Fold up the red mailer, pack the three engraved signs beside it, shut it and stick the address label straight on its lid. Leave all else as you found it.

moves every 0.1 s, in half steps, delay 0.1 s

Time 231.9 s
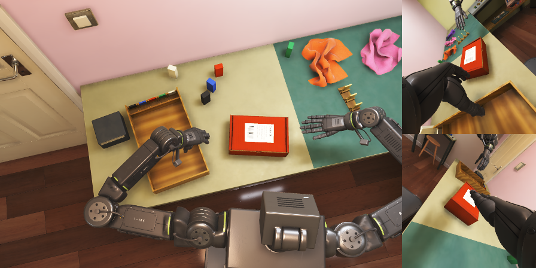C572 R597825355486599501401486508023t547587562i523621581m504625591r485621582l466603572e659777290 L478817341500600500409500458074t513504604i518418606m504417605r490417603l477417588e409777277

L502498498
R502500498m500500499 L502498496
Rm500500499
Rm500500499
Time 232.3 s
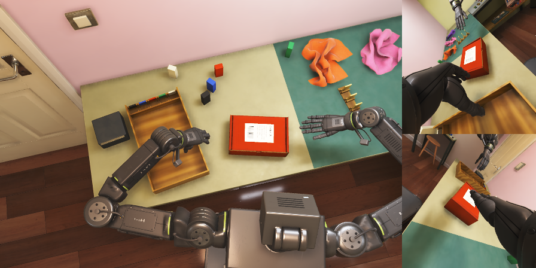C572 R597825355486599501401486508024t547587562i523621581m504627589r485621582l466603572e659777290 L478817341500600500409500458074t513504604i518418606m504417605r490417603l477417589e409777277

Rm500503496
Rm500503496
hold
R494500499
R460510501
R422522505e476500546
R390532507500498500500
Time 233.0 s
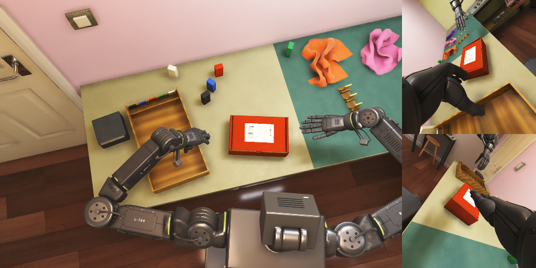C572 R596826355486599501401486508024t547587562i523621581m504626589r485621582l466603572e659777290 L478817341500600500409500458074t513504604i518418606m504417605r490417603l477417588e409777277

R376534508
R372536509
R372536509
R372536509e436510576
